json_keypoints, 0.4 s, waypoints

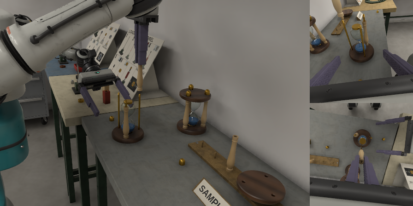R 488 -26 260, 0 0 -100, 14 99 0, 13. L 438 64 74, 7 -86 -50, -100 -9 0, 128. Base. Camera 65 -721 453, 53 76 -38, 83 -56 4
{"right": {"points": [487.8, -25.4, 379.7, 485.7, -42.0, 259.7, 490.2, -9.1, 259.7]}, "left": {"points": [429.4, 167.6, 134.7, 364.6, 58.0, 74.1, 512.1, 70.6, 74.5]}, "base": [0.0, 0.0, 0.000]}

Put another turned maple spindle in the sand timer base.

{"right": {"points": [488.2, -25.3, 297.2, 487.1, -35.5, 177.2, 489.8, -15.6, 177.2]}, "left": {"points": [429.4, 167.5, 134.7, 364.6, 58.0, 74.1, 512.1, 70.5, 74.5]}}
